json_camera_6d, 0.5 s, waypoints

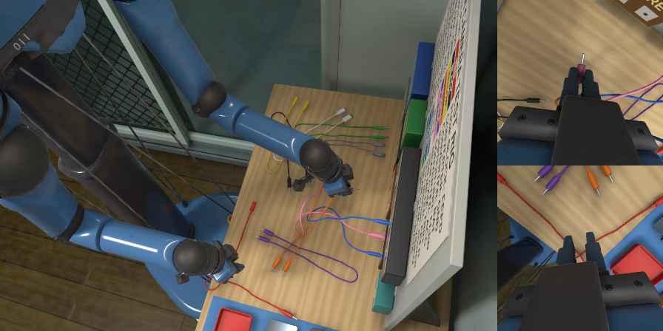R -35 257 1086, 39 28 88, 56 69 -47, 20. L 263 64 1135, 48 39 79, 7 88 -47, 11. Base. Camera 1156, -16 -47 -87
{"right": {"position": [-0.035, 0.257, 1.086], "rotation": [0.732, -0.671, -0.117, 0.556, 0.688, -0.466], "gripper": 0.020}, "left": {"position": [0.263, 0.064, 1.135], "rotation": [0.873, -0.281, -0.400, 0.066, 0.879, -0.473], "gripper": 0.011}, "base": [0.000, 0.000, 0.000]}

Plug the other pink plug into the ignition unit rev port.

{"right": {"position": [-0.035, 0.258, 1.086], "rotation": [0.732, -0.671, -0.117, 0.557, 0.688, -0.465], "gripper": 0.020}, "left": {"position": [0.317, 0.099, 1.100], "rotation": [0.836, 0.003, -0.549, -0.276, 0.867, -0.415], "gripper": 0.000}, "base": [0.000, 0.000, 0.000]}
